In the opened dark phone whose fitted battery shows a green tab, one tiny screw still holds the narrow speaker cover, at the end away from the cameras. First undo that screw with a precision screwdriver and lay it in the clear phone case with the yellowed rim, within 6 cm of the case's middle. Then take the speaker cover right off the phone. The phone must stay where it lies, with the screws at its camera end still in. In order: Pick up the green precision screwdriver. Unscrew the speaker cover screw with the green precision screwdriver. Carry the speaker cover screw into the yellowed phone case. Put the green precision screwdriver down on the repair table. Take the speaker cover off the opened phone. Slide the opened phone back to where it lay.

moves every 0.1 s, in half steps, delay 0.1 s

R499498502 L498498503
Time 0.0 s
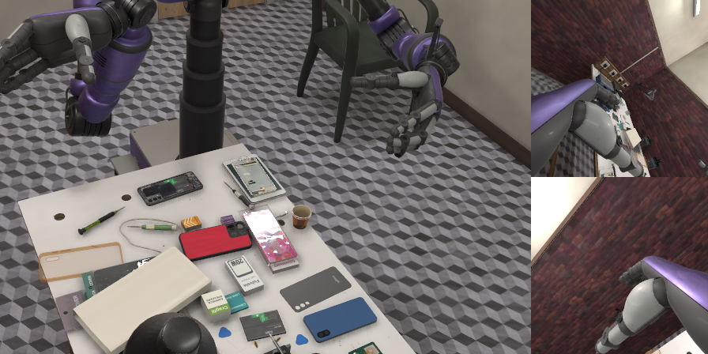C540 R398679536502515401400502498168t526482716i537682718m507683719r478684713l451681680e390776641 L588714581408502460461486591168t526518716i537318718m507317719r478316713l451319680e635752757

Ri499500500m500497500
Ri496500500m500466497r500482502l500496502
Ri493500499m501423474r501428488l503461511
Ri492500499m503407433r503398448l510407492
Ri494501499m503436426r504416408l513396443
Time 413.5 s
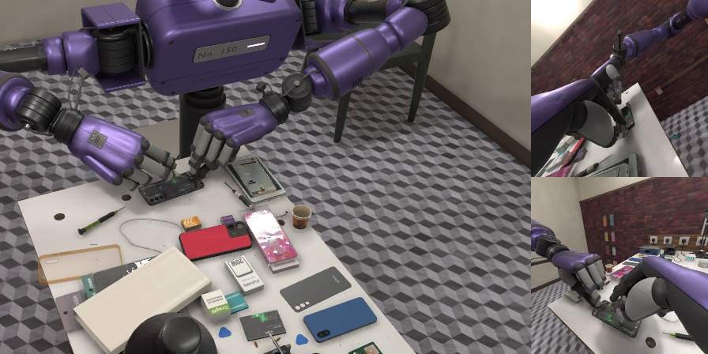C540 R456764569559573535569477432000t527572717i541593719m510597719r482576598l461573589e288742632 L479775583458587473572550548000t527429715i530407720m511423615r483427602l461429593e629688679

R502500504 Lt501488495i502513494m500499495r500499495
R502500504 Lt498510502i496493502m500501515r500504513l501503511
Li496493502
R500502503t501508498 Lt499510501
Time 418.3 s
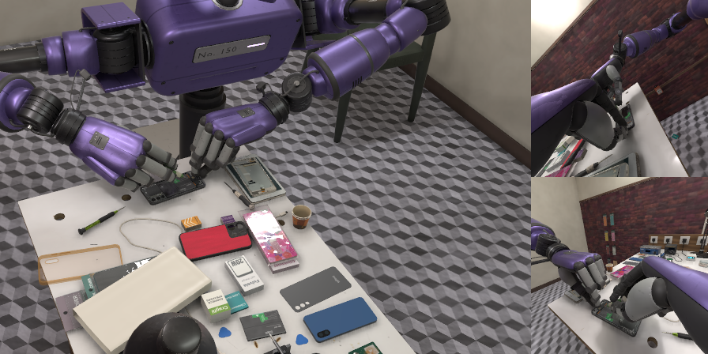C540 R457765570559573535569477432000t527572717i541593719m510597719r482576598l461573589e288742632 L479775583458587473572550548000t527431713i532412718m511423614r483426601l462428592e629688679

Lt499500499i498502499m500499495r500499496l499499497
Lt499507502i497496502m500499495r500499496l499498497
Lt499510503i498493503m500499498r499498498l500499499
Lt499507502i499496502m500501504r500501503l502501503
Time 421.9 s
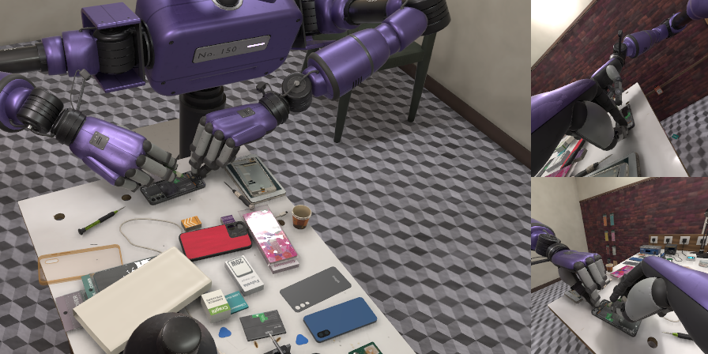C540 R457765570559573535569477432000t527572717i541593719m510597719r482576598l461573589e288742632 L479775583458587473572550548000t527430713i532411718m512422612r483425599l461427590e629688679

Lt499508502i498495502m500499495r500499496l500498497
Lt499510502i498493502m500499498r500499498l500500498
Lm500501504r500501503l501502503
Lt500496499i501507497m500502508r500502507l501503506
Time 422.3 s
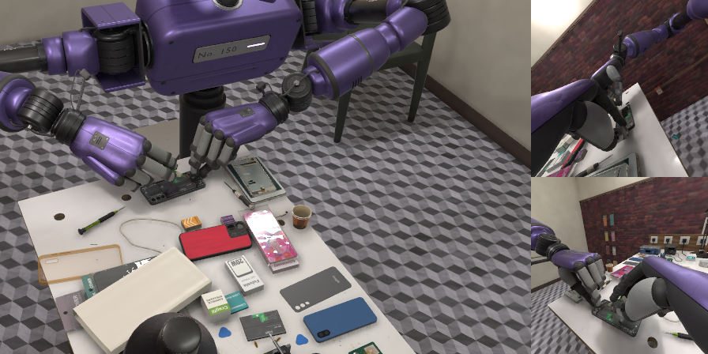C540 R457765570559573535569477432000t527572717i541593719m510597719r482576598l461573589e288742632 L479775583458587472572550548000t526434714i530407719m512420607r483424596l460425587e629688679

Lt502485496i504520492r500502505
Lt502480494i504522491m500500501r500500501l501500501
Lt502486496i502514495m500499495r500499496l500498496
Lt500495498i499507497
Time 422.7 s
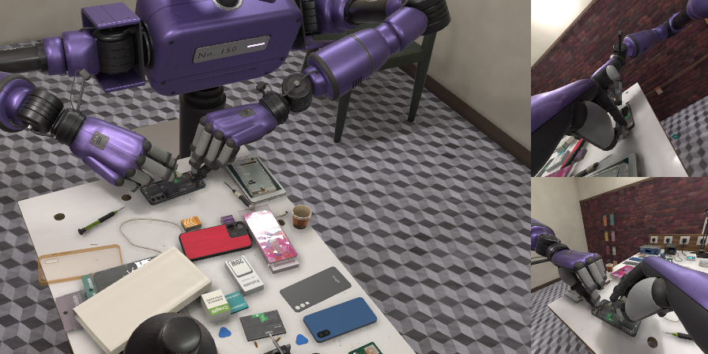C540 R457765570559573535569477432000t527572717i541593719m510597719r482576598l461573589e288742632 L479775583458587473572550548000t527431714i533411718m512422614r483426602l461428593e629688679

Lt500502500i498501500m500499495r500499496l500498497
Lt499509502i498494502m500499495r500499496l500498497
Lt500509502i499493503m499500500r499499499l501500500
Lt500505501i500498501m500502506r500501504l501503504
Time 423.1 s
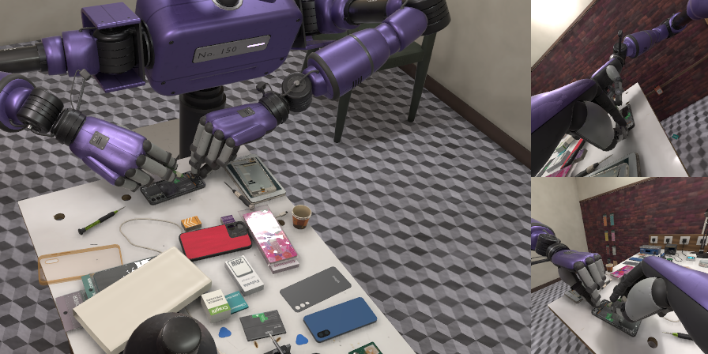C540 R457765570559573535569477432000t527572717i541593719m510597719r482576598l461573589e288742632 L479775583458587472572550548000t526433714i530409719m512421607r484425596l460425588e629688679

Lt501493498i502511496m500502509r500502507l501504506
Lt502482494i503522490m500501505r500501504l501502503
Lt502481494i503521490m500499499r500499499l500499500
Lt501489497i501512495m500499495r500499496l500498496
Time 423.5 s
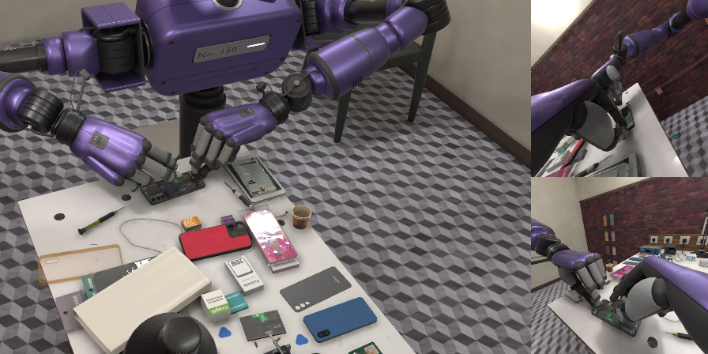C540 R457765570559573535569477432000t527572717i541593719m510597719r482576598l461573589e288742632 L479775583458587473572550548000t527431713i531412717m511423615r483426602l461429592e629688679

Lt501497499i500505498m500499495r500499496
Lt500504501i499498501m500499495r499499496l500498497
Lt499510502i498493503m500499495r499499496l500498497
Lm500500501r500500501l501501501
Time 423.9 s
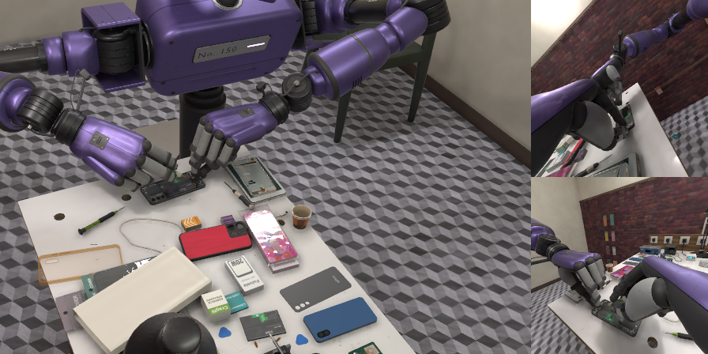C540 R457765570559573535569477432000t527572717i541593719m510597719r482576598l461573589e288742632 L479775583458587472572550548000t526432714i531409718m511421608r483425596l460426588e629688679

Lt500502501i500501500m500502507r500502506l501503505
Lt501490498i502514494m500502509l501503506
Lt502480494i504523490m500501504r500500503l501501503
Lt502482494m500499499r500499498l500499499
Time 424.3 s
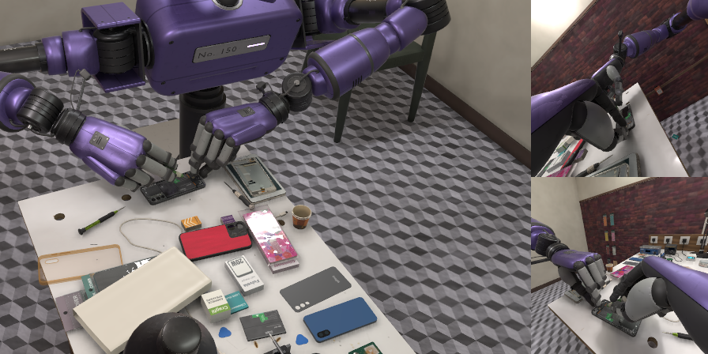C540 R457765570559573535569477432000t527572717i541593719m510597719r482576598l461573589e288742632 L479775583459587473572550548000t526433714i530410718m511423613r483427601l461428592e629687679

Lt501491497i501510496m500499495r500499496l500498496
Lt500498499i499504499m500499495r500499496
Lt499505501i498497501m500499495r500499496l500498497
Lt500510502i499493502m500499496r500498497l500499497
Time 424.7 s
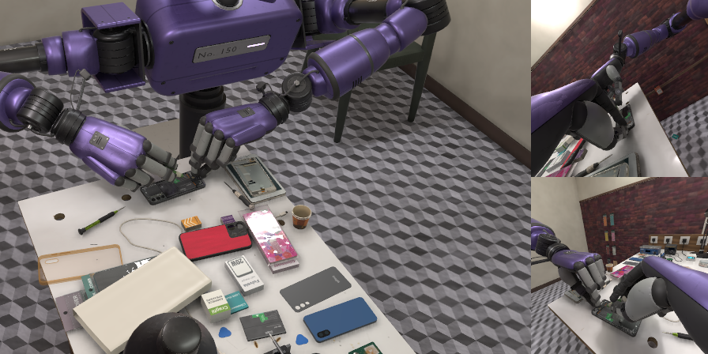C540 R457765570559573535569477432000t527572717i541593719m510597719r482576598l461573589e288742632 L479775583458587472572550548000t526431714i531410718m511422610r483425598l461427589e629688679

Lt500509502i499494502m500500502r500500502l501501502
Lt500506502i500497501m500502507r500502506l501503505
Lt501494499i502510497m500502509r500503507l501503507
Lt502483495i504521491m500501504r500501503l501501503
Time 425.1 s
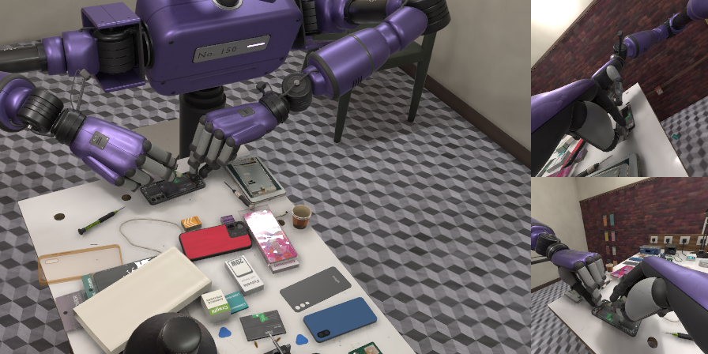C540 R457765570559573535569477432000t527572717i541593719m510597719r482576598l461573589e288742632 L479775583458587472572550548000t526434714i530404720m512422613r484426601l461428591e629687679

Lt502480494i503523490m500499499r500499499l501499499
Lt501488496i501514494m500499495r500499496l500498496
Lt500496499i499506498m500499495r499499496
Lt500503501i499499501m500499495r499499496l500499497
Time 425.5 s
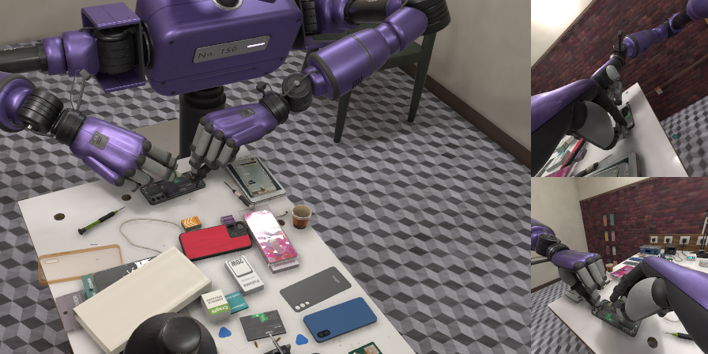C540 R457765570559573535569477432000t527572717i541593719m510597719r482576598l461573589e288742632 L479775583458587473572550548000t527431714i531411717m512422613r484426601l461428591e629688679

Lt500510502i499493503m500499495r499499496l500498497
Lm499500500r500499500l501500500
Lt500502500i500502499m500502506r500501505l501502504
Lt501489497i502515494m500502508l501503505
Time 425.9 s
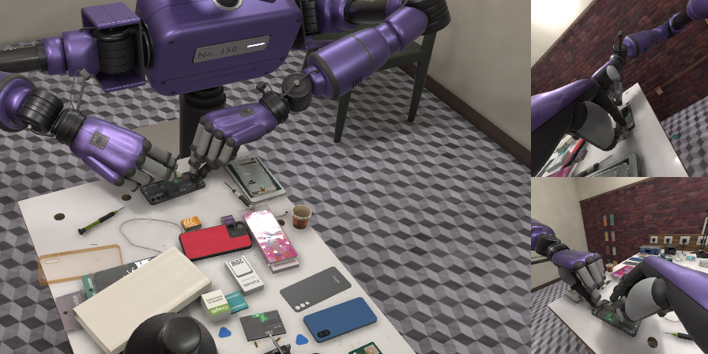C540 R457765570559573535569477432000t527572717i541593719m510597719r482576598l461573589e288742632 L479775583458587472572550548000t527434714i530405720m511421607r483425596l461426588e629688679

L499502502t502480494i504523490m500500503r500501502l500501502
Lt502483494i503517492m500499498r500499498l500499499
Lt501491497i501510496m500499495r500499496l500498496
Lt500499499i499503499m500499495r500499496
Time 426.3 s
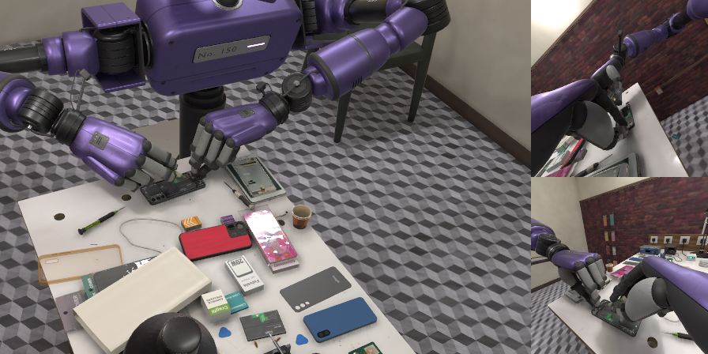C540 R457765570559573535569477432000t527572717i541593719m510597719r482576598l461573589e288742632 L479775583458587473572550548000t527430714i533411718m511422612r483426600l461427591e629688679

Lt499506502i498497502m500499495r500499496l500498497
Lt499510502i498493502m500499497r500498497l500499498
Lt499508502i498495502m500501504r500500503l501501502
Lt501496499i501508497m500502508r500502506l501503505
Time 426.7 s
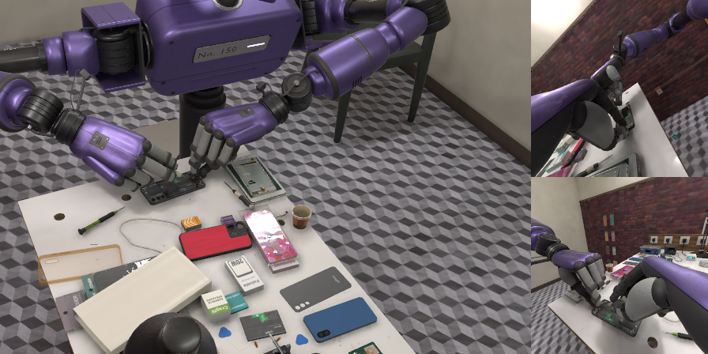C540 R457765570559573535569477432000t527572717i541593719m510597719r482576598l461573589e288742632 L479775583458587472572550548000t527433714i530407719m511420607r483424596l460425587e629688679

Lt501484495i503520492
Lt502480494i504521490m500500501r500500501l501500501
Lt501487496i502513494m500499495r500499496l500498497
Lt500495499i500506498
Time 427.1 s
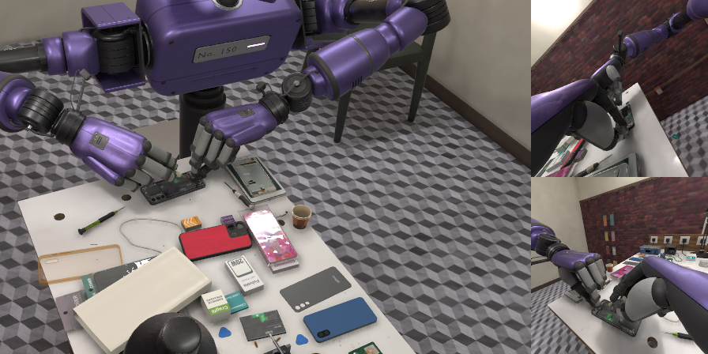C540 R457765570559573535569477432000t527572717i541593719m510597719r482576598l461573589e288742632 L479775583458587473572550548000t527430714i532411718m511422613r483426601l461428591e629688679

Lt499503500i498500500m500499495r500499496l500498497
Lt499510502i498494503m500499495r499499496l500498497
Lt499510502m500500501r499499500l501501500
Lt500506502i499496501m500501506r500501505l501503504
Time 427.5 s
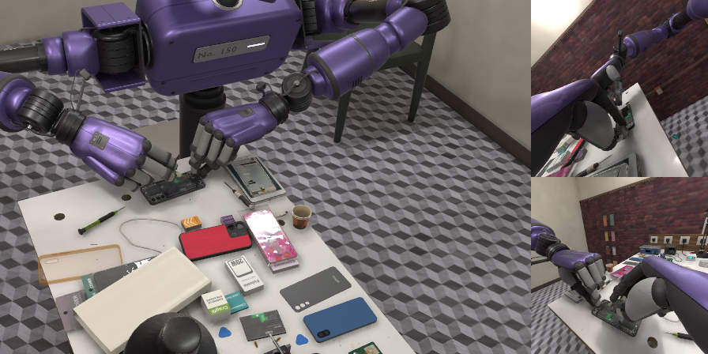C540 R457765570559573535569477432000t527572717i541593719m510597719r482576598l461573589e288742632 L479775583458587472572550548000t526433714i530406720m511421606r483424595l460425587e629688679

Lt501494499i502510496m500502509r500502507l501503507
Lt502483495i504520491m500501505l501502504
Lt502480494i504521491m500499500r500500499l501500500
Lt501487496i501513495m500499495r500499496l500498496
